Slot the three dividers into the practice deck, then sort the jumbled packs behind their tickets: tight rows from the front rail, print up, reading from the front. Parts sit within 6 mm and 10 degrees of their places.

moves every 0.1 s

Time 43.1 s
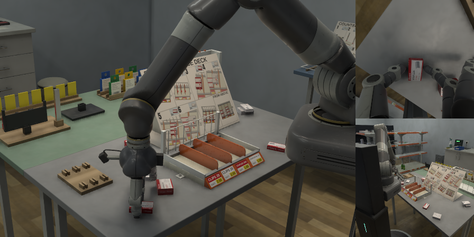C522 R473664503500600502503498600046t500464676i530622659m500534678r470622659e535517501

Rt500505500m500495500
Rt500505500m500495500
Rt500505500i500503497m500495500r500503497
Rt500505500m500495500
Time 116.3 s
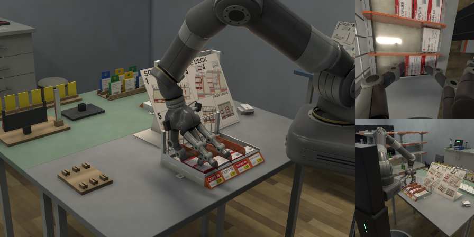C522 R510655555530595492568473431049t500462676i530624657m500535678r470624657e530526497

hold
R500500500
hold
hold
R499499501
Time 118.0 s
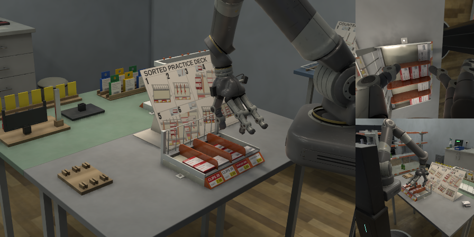C522 R547641591520598490558480421072t500452676i530620661m500547678r470624658e539510520

R536500555502507502500i500505496e499502549
R533500557502507502500e500505551
R531500558502506503500i500502498
R528500559503506503500
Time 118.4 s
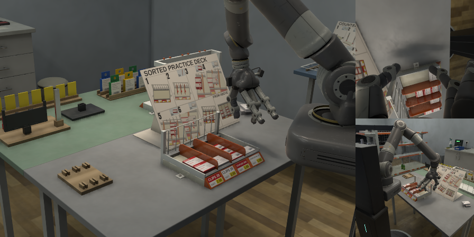C522 R559641614515598490551483416072t500451676i530624657m500547678r470624658e539512543

R525500561503507503500
R521499562503507504500
R519500563503506504500
R517500564503506503500
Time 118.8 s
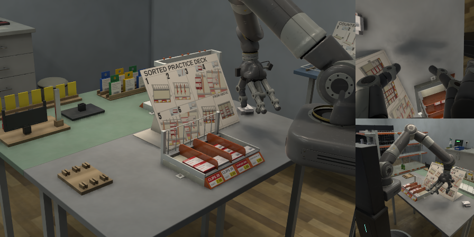C522 R570641645509599492542488410072t500451676i530624657m500547678r470624658e541520566

R513500564503506503500
R510500564504506503500
R508500565504506504500
R505500565504506504500
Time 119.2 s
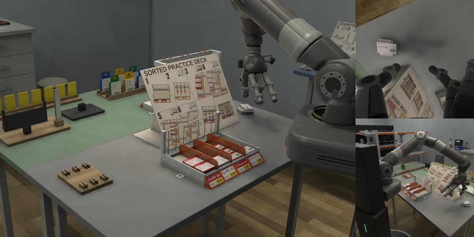C522 R574641670505600494535493406072t500451676i530624657m500547678r470624658e548532587

R504501563503506503500
R501509551503505503500
R499517537503503502500
R497518521
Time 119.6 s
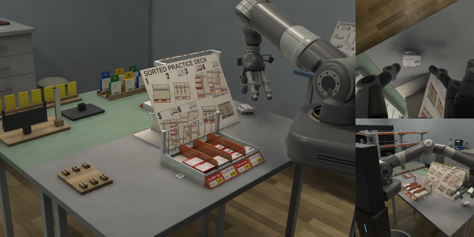C522 R576645694501600496528496404072t500451676i530624657m500547678r470624658e557547602

R497516508502500501500
R498509501
hold
R499500500
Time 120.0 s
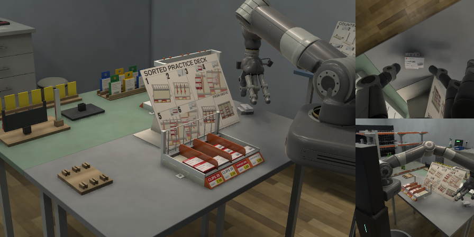C522 R575649695500600497528497404072t500451676i530624657m500547678r470624658e558550604

hold
R499501500
R499504499
R499509499
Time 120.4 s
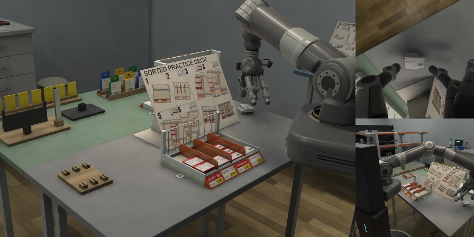C522 R575650695501600497528497404072t500451676i530624657m500547678r470624658e558550604

R499516500
R499521500t500504500m500496500
R500518500t500505500m500495500
R500512500501499500500m500495500
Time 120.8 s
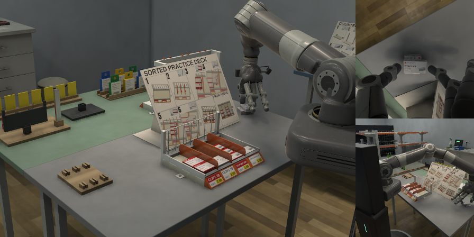C522 R575658695501600497528497404066t500454676i530624657m500544678r470624658e558554605

Rt500505500m500495500
Rt500505500m500495500
Rt500505500m500495500
R500500500t500501500m500498500
Rt500501500i500496503m500496499r500499501
Ri500494505r500497502
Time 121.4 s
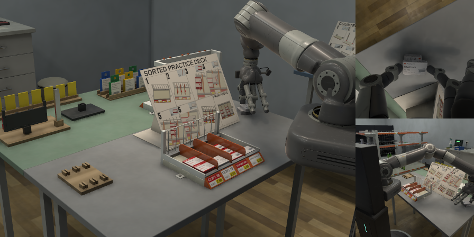C522 R574659695501600498528498404060t500458676i530624658m500541678r470623658e557555605

R500499499t500503500i500493506m500495499r500496503
R500494499i500494505r500497503
R500488497500499500500i500495504r500494505
R502485486500492500500
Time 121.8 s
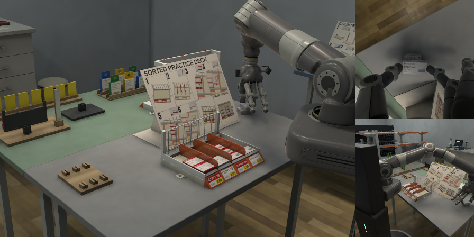C522 R574656694501600498529498404060t500457676i530616664m500540678r470619662e557553604

R504486474500484500500i500497502r500497502
R504491459500474500500
R505497447499466499500r500499500
R503499440499461499500r500498501
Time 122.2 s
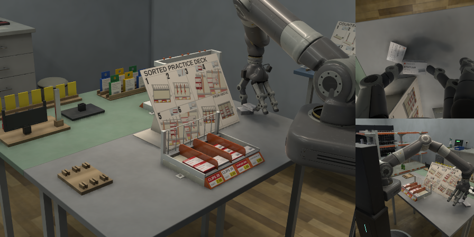C522 R577653677501600499562498422060t500458676i530613666m500540678r470615665e554536594

R500499439499460499500
R491500440499459499500
R481500443499460500500
R471500449499460499500e506469470
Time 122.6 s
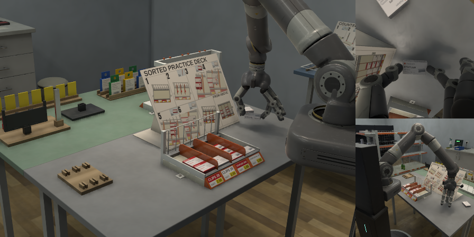C522 R573653651502600500596498473060t500458676i530613666m500540678r470613666e556517580

R466500455499462499500
R473505462499469499500
R485512470499477500500
R494516483499487500500
